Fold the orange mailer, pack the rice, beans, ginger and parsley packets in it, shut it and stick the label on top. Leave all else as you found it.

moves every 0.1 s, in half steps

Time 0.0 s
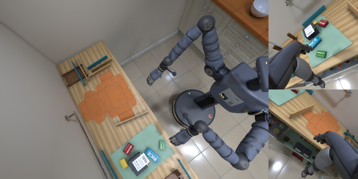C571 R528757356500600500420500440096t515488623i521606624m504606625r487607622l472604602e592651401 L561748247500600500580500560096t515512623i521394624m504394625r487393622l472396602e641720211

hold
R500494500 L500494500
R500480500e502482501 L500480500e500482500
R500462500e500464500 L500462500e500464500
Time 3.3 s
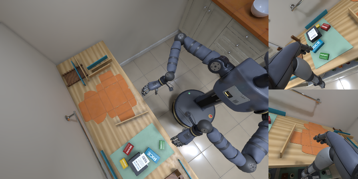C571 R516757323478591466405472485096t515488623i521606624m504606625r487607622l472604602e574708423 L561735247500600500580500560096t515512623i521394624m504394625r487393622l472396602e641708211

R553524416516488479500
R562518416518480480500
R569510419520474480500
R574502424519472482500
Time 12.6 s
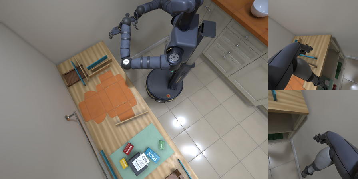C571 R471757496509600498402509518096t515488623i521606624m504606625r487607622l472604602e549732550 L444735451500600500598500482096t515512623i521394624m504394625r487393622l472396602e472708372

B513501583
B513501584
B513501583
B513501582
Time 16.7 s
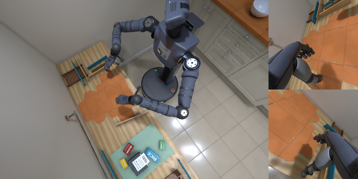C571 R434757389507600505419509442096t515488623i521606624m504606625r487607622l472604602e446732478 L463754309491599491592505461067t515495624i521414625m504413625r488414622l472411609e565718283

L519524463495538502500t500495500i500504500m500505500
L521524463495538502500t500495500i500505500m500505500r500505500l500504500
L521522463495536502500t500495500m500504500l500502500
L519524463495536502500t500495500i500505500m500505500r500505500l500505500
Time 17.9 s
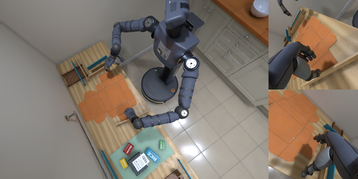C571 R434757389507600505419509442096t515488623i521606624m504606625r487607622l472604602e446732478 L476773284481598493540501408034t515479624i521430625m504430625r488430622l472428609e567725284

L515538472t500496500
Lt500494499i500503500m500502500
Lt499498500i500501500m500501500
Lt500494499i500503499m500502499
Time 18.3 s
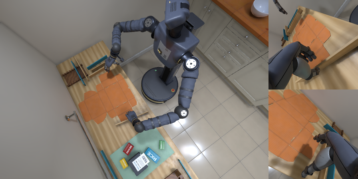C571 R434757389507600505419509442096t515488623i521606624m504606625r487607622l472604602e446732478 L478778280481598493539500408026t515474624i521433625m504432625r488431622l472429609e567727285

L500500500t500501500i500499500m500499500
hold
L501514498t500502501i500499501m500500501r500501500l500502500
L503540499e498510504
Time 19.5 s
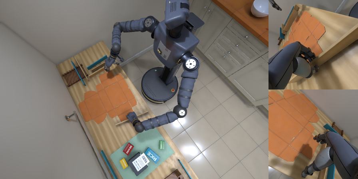C571 R434757389507600505419509442096t515488623i521606624m504606625r487607622l472604602e446732478 L478788280481598492539500408012t515467624i521440625m504438625r488438622l472436609e566730286

Lt500498500i500504500m500504500
Lt500497501i500506500m500505500r500505500l500505500
Lm500505500r500505500l500505500
Lt500501500i500501500m500505500r500505500l500505500
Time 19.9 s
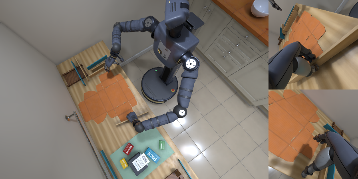C571 R434757389507600505419509442096t515488623i521606624m504606625r487607622l472604602e446732478 L478788280481598492539500408006t515466625i521445626m504444626r488445622l472444609e566730286

Lt500498499i500501499r500505500l500504500
Lt500491497i500505498m500500499r500505500l500504500
Lt501485496i499508498m500501499r500503499
Lt501482494i499509497m500502498
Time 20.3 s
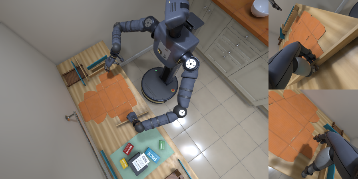C571 R434757389507600505419509442096t515488623i521606624m504606625r487607622l472604602e446732478 L478788280481598492539500408005t515465625i521446626m504446625r487448622l472449610e566730286

Lr500503499
Lr500503499
Lt501485495i499511496
Lr501504498
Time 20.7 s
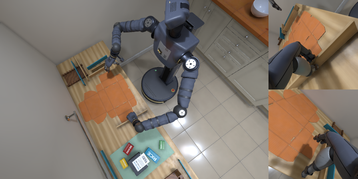C571 R434757389507600505419509442096t515488623i521606624m504606625r487607622l472604602e446732478 L478788280481598492539500408003t516464624i521445626m504446625r487449622l472449609e566730286

hold
hold
L500496500
L502492496
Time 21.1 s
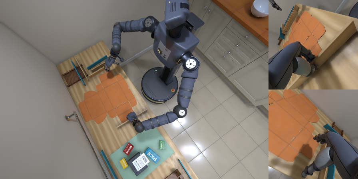C571 R434757389507600505419509442096t515488623i521606624m504606625r487607622l472604602e446732478 L478788280481598492539500408003t516464624i520445626m504446625r487449622l472449609e566730286

L508492488498504499500
L512496477498506499500
L512500473498508499500
L512502473497508497500
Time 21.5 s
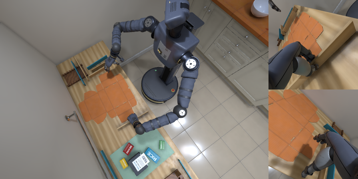C571 R434757389507600505419509442096t515488623i521606624m504606625r487607622l472604602e446732478 L480787276481598492535499406003t516464624i520445626m504446624r487449622l472449609e565729286

L510504483t499485495m500501500r500502499
L505506494
L503506499
L500504500
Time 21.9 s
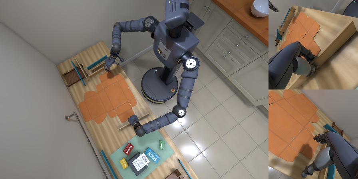C571 R434757389507600505419509442096t515488623i521606624m504606625r487607622l472604602e446732478 L482788273483598492533498406003t515464624i520445626m504446625r487449622l472449609e564729286

hold
L500500500500502500500
hold
hold
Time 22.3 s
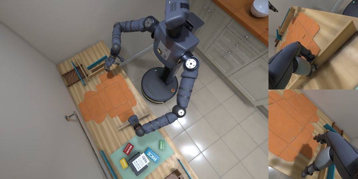C571 R434757389507600505419509442096t515488623i521606624m504606625r487607622l472604602e446732478 L481789273483598492532498405003t515464624i520445626m504446625r487449622l472449609e564729286

L500502500t499489497i500509497
Lt500496499i500503499m500501500r500501500
Lt500501500i500499500m500499500r500499500l500499500
Lt500502500i500498500m500497500r500498500l500497500
Lt500503500i500497500m500496500r500496500l500496500
Lt500504500i499496500m500495500r500495500l500495500
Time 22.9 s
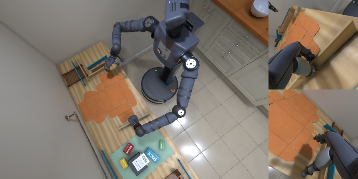C571 R434757389507600505419509442096t515488623i521606624m504606625r487607622l472604602e446732478 L481789273483598492532498405008t515466625i520443626m504443625r487447622l472447609e564729286

Lt500507499i500490499m500492500r501490500l500486500
Lt500504500i500493499m500493500r501493499
Lr500492500
Li501499500l500497500
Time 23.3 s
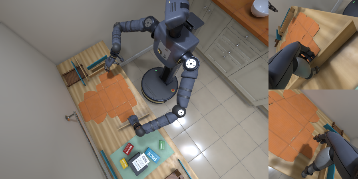C571 R434757389507600505419509442096t515488623i521606624m504606625r487607622l472604602e446732478 L481789273483598492532498405022t515472624i520435625m504435625r488437621l472433609e564729286

Lr500497500
Lt500503500i501497500m500496500r500496500l500496500
Lt500504500i500496500r500496500l500495500
hold
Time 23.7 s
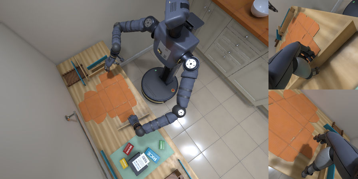C571 R434757389507600505419509442096t515488623i521606624m504606625r487607622l472604602e446732478 L481789273483598492532498405027t515474625i521432625m504432625r487432622l472430609e564729286

hold
Lt500503500i500497500m500497500r500497500l500497500
L500492500t500504500i500497500m500496500r500496500l500497500
L500482500t500503500
L497470501t500505500i500495500m500495500r500495500l500495500
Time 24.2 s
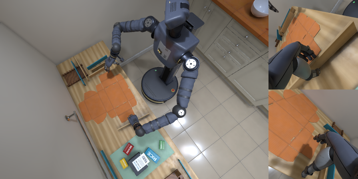C571 R434757389507600505419509442096t515488623i521606624m504606625r487607622l472604602e446732478 L481787273483598492532498405036t515479625i521428625m504428625r487427622l472425610e564728286

L497460501t500503500i500497500m500497500r500497500l500497500
L497446501t500507500i500493500m500493500r500493500l500493500
L496442500
L497462501e501480494
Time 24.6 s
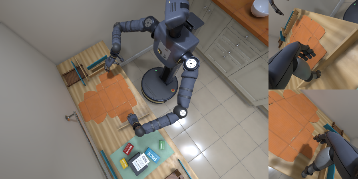C571 R434757389507600505419509442096t515488623i521606624m504606625r487607622l472604602e446732478 L481776274482598492532498405049t515485625i521421625m504421625r487420622l472418610e564725285

L499488502
hold
hold
R490502498 L491498505501484498500t500502500i500498500m500498500r500498500l500498500
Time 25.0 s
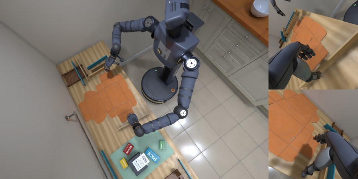C571 R434757389507600505419509442096t515488623i521606624m504606625r487607622l472604602e446732478 L480775274483598492533498405052t515486625i521420625m504419625r487419622l472417610e565723284

R481504494501502498500 L483494508502470496500t500503500i500497500m500497500r500497500l500497500
R477506492 L481492509504464495500t500504500i500496500m500497500r500496500l500497500
R477506492501502498500 L481494509504464495500i500497500m500497500l500497500
R477506492 L481494509502466496500t500504500i500497500m500497500r500497500l501497500
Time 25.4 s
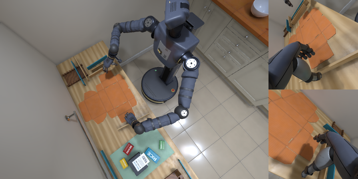C571 R429759388509599506419510443096t515488623i521606624m504606625r487607622l472604602e445733476 L477774275488599490555498416059t515490625i521416625m504416625r487415622l472413610e566724284

R477506492500502500500 L480494511502466496500t500504500i500496500m500496500r500497500l501497499
R477506492501502498500 L480494511504464495500t500504500r500497500l500498499
R477506492501504498500 L479494508504464495500t500504500i500496500m500496500r500496500l500497499e502490496
R477506492 L479492508502466496500
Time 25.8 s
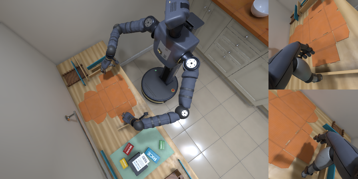C571 R425760386510599506418512444096t515488623i521606624m504606625r487607622l472604602e445733474 L472772278494599490575498434068t515495625i521412625m504412625r487411622l473412610e567723283

R477504492502502501500 L481492509502466496500t500504500i500496500m500496500r500496500l499494498
R477504492503502499500 L480494511504464495500
R479506493501502498500 L481494509504464495500t500504500i500496500m500496500r500496500l500496498
R477506492 L481494509502466495500
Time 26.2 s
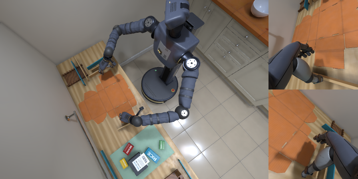C571 R420761384511599507417513446096t515488623i521606624m504606625r487607622l472604602e444733471 L468771279500600492590496456076t515499625i521407626m504408625r487407622l472406608e566721283

R477504492500502500500 L481492509502466496500t500504500i500496500m500496500r500496500l500496498
R477506492501504498500 L479492508502464496500
R477506492 L481494509502464495500t500504500i500497500m500496500r501496500l499494498
R477506492501502498500 L481494509504464495500
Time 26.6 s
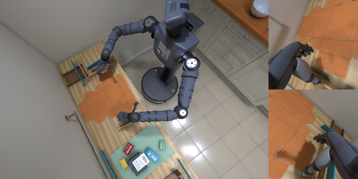C571 R415763382512599507416514447096t515488623i521606624m504606625r487607622l472604602e444734468 L464770281506600494598493481085t515503625i521403626m503403625r487403622l473405607e563720284

R479506493 L479494508504464495500t500503500i500497500m501497500r500497500l499495498
R479506493500502500500 L481494509502466495500e479486504
R476506494502502501500 L481494509502466496500t500503500i500496500m500496500r500496500l500497499
R477506492503502499500 L481492509502464496500m500497500
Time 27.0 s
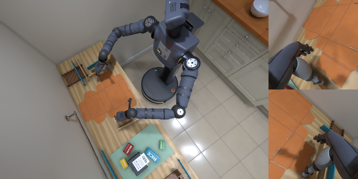C571 R410764381513599508416515449096t515488623i521606624m504606625r487607622l472604602e443734465 L460768283510599499599490507093t514507625i521399625m504400625r487399622l472400605e559717284

R477504492501502498500 L481494509502464495500t501503499i500497499m500496500r500496500l500497498
R477506492501502498500 L479494508504464495500l500498499
R479508493 L481496507504466495500t500503499i500497499m500497500r500497500l500498499
R481512494500502500500 L483502508502468495500
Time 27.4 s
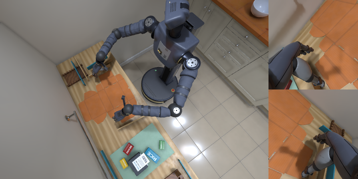C571 R405765379514599509415517450096t515488623i521606624m504606625r487607622l472604602e442733462 L456767285513599505593486533096t515510624i521399626m504396625r487395622l472397603e552717286

R481520494500502500500 L486512507502472496500t500502500m500498500l500499499
R487536494500502500500 L489530504501480498500
R491554496500502500500 L492550503501486498500t500501500
R496570498 L497568503501492498500e491524511
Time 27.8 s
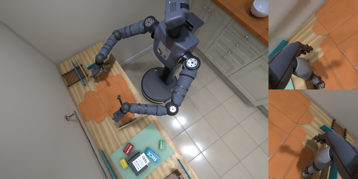C571 R402773378515598509414517451096t515488623i521606624m504606625r487607622l472604602e443736460 L453774286515599508586483548096t515512623i521395624m504394625r488394622l472399604e548719289

R500574500 L499574502e495526511
R500550500 L500548500
L500516500
hold
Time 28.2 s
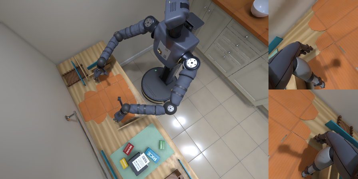C571 R401784377515598509414517451096t515488623i521606624m504606625r487607622l472604602e445740460 L453784286515598509586483548096t515512623i521395624m504394625r488394622l472399604e547723291

hold
hold
hold
R504524502 L503524499
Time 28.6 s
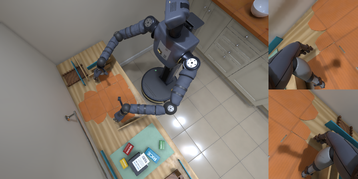C571 R401784377515599508414517451096t515488623i521606624m504606625r487607622l472604602e445740460 L453784286515599509586483548096t515512623i521395624m504394625r488394622l472399604e547723291

R507546503 L506546501
R513544506 L512542508
R516524509 L517524512
R524510515 L528508517
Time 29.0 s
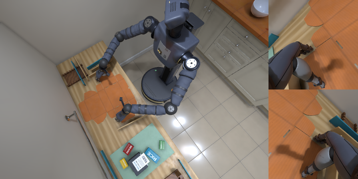C571 R404792379515599508414517451096t515488623i521606624m504607625r487607622l472604602e448743462 L455792288515599508586483548096t515512623i521395624m504393625r488394622l472399604e549727291

R533502519500498500500e502498529 L540502523500498500500
R540500523501496498500 L549502528500496500500
R541500525501496498500 L551502532501496498500e543498482
R540502527501496498500 L555502534501496498500e542496484
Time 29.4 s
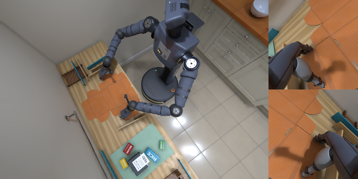C571 R413792384514599509416517449096t515488623i521606624m504607625r487607622l472604602e449743469 L466792294514599508585484551096t515512623i521394624m504393625r488394622l472399604e557727288

R540502527501496498500m500498500 L555502534501496498500m500502500e541498486
R542500528501496498500 L555502534501496498500
R541500525501496498500m500498501 L555502534501496498500i499500500
R541502525500496500500 L555502534503496499500m500502501
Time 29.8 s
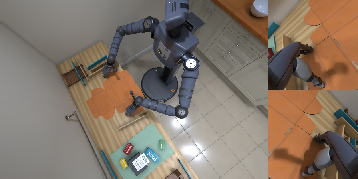C571 R421792390514599509417517447096t515488623i521606624m504607625r487607622l472604602e451742477 L478792302514599509583484553096t515512623i521394624m504393625r488394622l472399604e567727285

R541502525500496500500 L554502535503496499500
R543502526501496498500 L554502535501496498500
R541502525501496498500 L554502535501496498500m500503501
R539502526501496498500m500497500 L553502533501496498500
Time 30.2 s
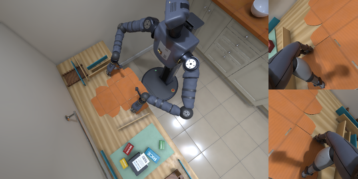C571 R430792396513599509419516444096t515488623i521606624m504607625r487607622l472604602e453741485 L489792309513599509582484556096t515512623i520394624m504393625r488394622l472399604e575728284

R539502526501496498500 L551502532502496496500i501500500e528498497
R536502523 L544502529e521494496
R528496517501498498500 L534500522501498498500
R506476501 L516488509
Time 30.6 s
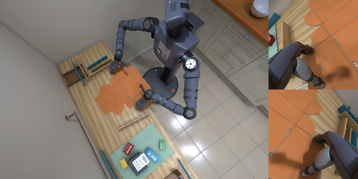C571 R437791400514599510420517443096t515488623i521606624m504605625r487607622l472604602e455739490 L498791315513599509580484557096t515512623i521396625m504395626r488394622l472399604e581728283

R486454483497500501500m500500501 L502474501500502500500
R471450458494500504500m500501500 L500476496499508502500m500499499
R465456441489500506500m500502500 L506486496498514504500
R461464425486502507500 L512496497497518507500
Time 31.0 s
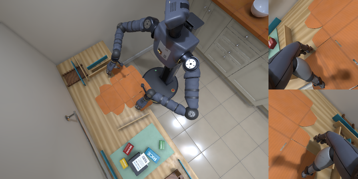C571 R431781390511599504419511442096t515488623i521606624m504606626r487607622l472604602e452739484 L499787314512599507585486552096t515512623i521396625m504394625r488394622l472399604e583726283

R459468416482502510500e481512439 L516502498496522509500m500499500
R457472410480502511500 L517504501499522508500
R456472412480502511500 L518504499499522508500
R458472413482502511500 L518504499496522509500
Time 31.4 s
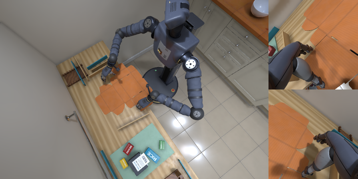C571 R421775370504599490418497443096t515488623i521606624m504607626r487607622l472604602e449742470 L502788314506600503593493537096t515512623i521396625m504394625r488394622l472399604e591724282

R459472411482502511500 L518506499496522509500
R459474411480502511500 L518504499496522509500
R460474418480502511500 L516504498496520509500
R475484449488502508500 L511504500498512505500
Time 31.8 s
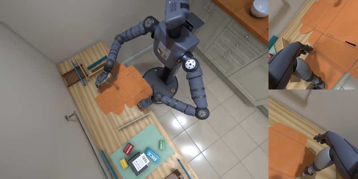C571 R412769351497597477418484445096t515488623i521606624m504607626r487607622l472604602e448744455 L506789314500600500597500522096t515512623i521396625m504394625r488394622l472399604e599722283

hold
hold
hold
hold
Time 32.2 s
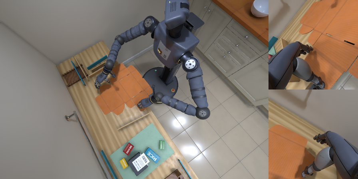C571 R412769351496597476418483445096t515488623i521606624m504607626r487607622l472604602e448745454 L506789314500600500598500522096t515512623i521396625m504394625r488394622l472399604e600721283

hold
Rt505503501i500502499
Rt534524502i501509496m500508499r500503499
Rt556554489i503525486m500519495r499512496l498504497
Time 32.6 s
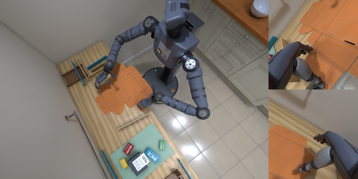C571 R412769351496597476418483445094t538501625i522610623m504612625r487609621l472605602e448745454 L506789314500600500598500522096t515512623i521396625m504394625r488394622l472399604e600721283

Rt551579469i505535476m500532487r497524488l494507495
Rt514586454i505528477m501536480r496527484l491513489
Rt486563462i503514486m501521487l491515486
Rt479534480m500510491r498510492l494511489
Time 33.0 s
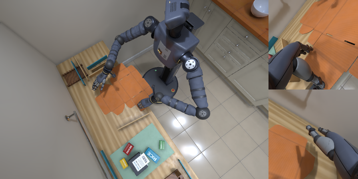C571 R412769351496597476418483445038t571590582i526640601m505648607r484636606l464615595e448745454 L506789314500600500598500522096t515512623i521396625m504394625r488394622l472399604e600721283

Rt490511493i500503497m500502498r499504496
Rt496501501i499485509m500492506r500498501l498502497
Rt502497502i497460512m500467514r501480510l501493504
Rt501497503i497448505m500447509r503457511l504474509
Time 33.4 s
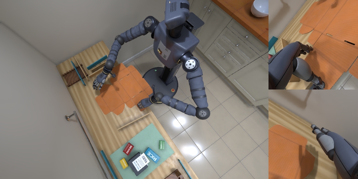C571 R412769351496597476418483445003t560599578i524610613m504626618r484626611l462613595e448745454 L506789314500600500598500522096t515512623i521396625m504394625r488394622l472399604e600721283

Rt505496501i498461495m500449497r503450500l506459503
Rm500471494r502462492l505463494
Ri500494497
Rt501499501i500497498m500496498
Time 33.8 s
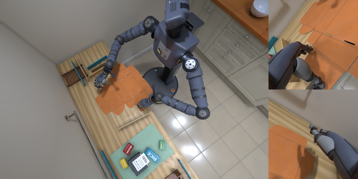C571 R412769351496597476418483445000t564596578i523582606m504586613r486579606l468570592e448745454 L506789314500600500598500522096t515512623i521396625m504394625r488394622l472399604e600721283

Ri500498498l501497498
R489500482497500501500 L500506500
R467500448495500502500e496492454 L502518501
R452502426492500503500e495488432 L504526500
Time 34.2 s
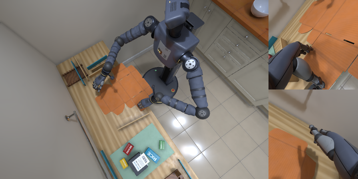C571 R407769343495596474418481446000t564596579i523580605m504584611r487578606l469568591e448744449 L506792314500600500598500522096t515512623i521396625m504394625r488394622l472399604e600722283

R453504424492500503500 L504526500499500502500
R459508435492500503500 L505518502497500507500
R468510450494502504500 L505508504493500510500
R472512459494502504500 L505504502492500512500
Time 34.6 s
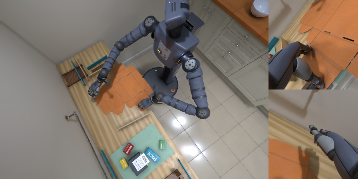C571 R399771330493595469418477447000t564596579i523580605m504584611r487578606l469568591e448742435 L506794314494600496597507522096t514512623i521396625m504393625r488394622l472399604e601724284

R476514461494502504500 L505504502492498514500t501500500
R476514461495502502500 L505504502492498514500
R475514463495502502500 L505504502492500514500t502500500
R480510471 L505504502492500512500
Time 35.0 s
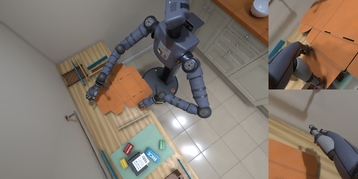C571 R394774322492594466418474449000t564596579i523580605m504584611r487578606l469568591e451740426 L507794314484598490596518521096t514513623i521396625m504393625r488394622l472399604e605726285

Lt503499500
R497500497
Lm500501501
R500500500 Lt503499501
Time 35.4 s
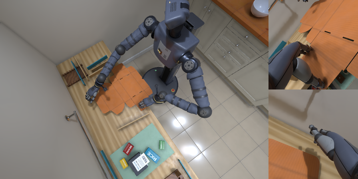C571 R393774321491593465418474449000t564596579i523580605m504584611r487578606l469568591e451740423 L507793314483598488596520521096t514512622i521396625m504393625r488394622l472399604e606726286

Lm500502501
hold
R500502500 Lt503499500
R496524498499500502500
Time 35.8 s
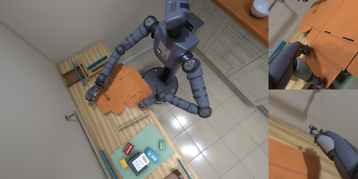C571 R393774321491593465418473449000t564596579i523580605m504584611r487578606l469568591e451740424 L507793314482598488596520521096t514512623i521396625m504393626r488394622l472399604e606726286

R494556495497500503500 Lt504499500
R497574497 L500506500m499502500
R501572498 Lt504499500
R511550509 Lt504498500
